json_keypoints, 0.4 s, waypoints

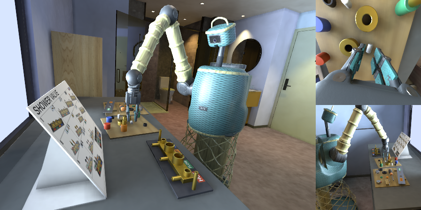R 616 -241 52, -1 -1 -100, -79 61 0, 28. Base. Camera 1194 411 364, -75 -61 -25, -65 76 9
{"arm": {"points": [617.4, -240.2, 171.6, 635.3, -255.4, 51.5, 597.7, -226.3, 51.6]}, "base": [0.0, 0.0, 0.000]}

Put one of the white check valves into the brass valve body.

{"arm": {"points": [620.7, -236.0, 167.3, 638.3, -252.6, 47.4, 601.7, -222.2, 47.2]}}
